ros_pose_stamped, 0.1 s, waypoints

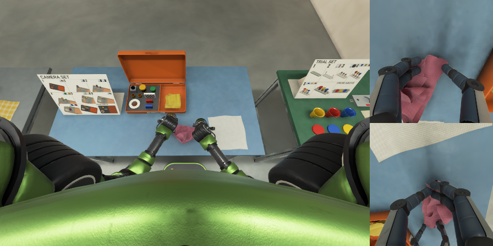R 380 -93 57, 7 0 -100, -99 12 -7, 0, tips 0 -7 143, 12 6 145, -12 5 145. L 423 86 21, -2 0 -100, 100 2 -2, 40, tips 0 29 145, 12 -28 147, -12 -28 147. Base. Head 0 69. Camera 88 0 953, 36 0 -93, 0 -100 0
right_pose: {position: {x: 0.3802, y: -0.0934, z: 0.0573}, orientation: {x: -0.662, y: 0.749, z: -0.024, w: 0.024}}
right_gripper: {position: 0.0000}
right_thumb: {thumb_x: 0.0000, thumb_y: -0.0070, thumb_z: 0.1427}
right_index: {index_x: 0.0115, index_y: 0.0056, index_z: 0.1448}
right_middle: {middle_x: -0.0115, middle_y: 0.0051, middle_z: 0.1450}
left_pose: {position: {x: 0.4232, y: 0.0857, z: 0.0210}, orientation: {x: -0.701, y: -0.713, z: 0.007, w: 0.005}}
left_gripper: {position: 0.0401}
left_thumb: {thumb_x: 0.0000, thumb_y: 0.0293, thumb_z: 0.1455}
left_index: {index_x: 0.0115, index_y: -0.0279, index_z: 0.1467}
left_middle: {middle_x: -0.0115, middle_y: -0.0279, middle_z: 0.1467}
base: {forward: 0.0000, left: 0.0000, turn_left: 0.000}
head: {pan: 0.000, tilt: 1.199}

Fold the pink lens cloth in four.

right_pose: {position: {x: 0.3803, y: -0.0933, z: 0.0568}, orientation: {x: -0.662, y: 0.749, z: -0.024, w: 0.024}}
right_gripper: {position: 0.0002}
right_thumb: {thumb_x: 0.0000, thumb_y: -0.0012, thumb_z: 0.1403}
right_index: {index_x: 0.0115, index_y: 0.0004, index_z: 0.1427}
right_middle: {middle_x: -0.0115, middle_y: 0.0000, middle_z: 0.1424}
left_pose: {position: {x: 0.4236, y: 0.0855, z: 0.0159}, orientation: {x: -0.701, y: -0.713, z: 0.007, w: 0.004}}
left_thumb: {thumb_x: 0.0000, thumb_y: 0.0287, thumb_z: 0.1454}
left_index: {index_x: 0.0115, index_y: -0.0280, index_z: 0.1467}
left_middle: {middle_x: -0.0115, middle_y: -0.0283, middle_z: 0.1466}
base: {forward: 0.0000, left: -0.0007, turn_left: 0.000}
head: {pan: 0.000, tilt: 1.197}
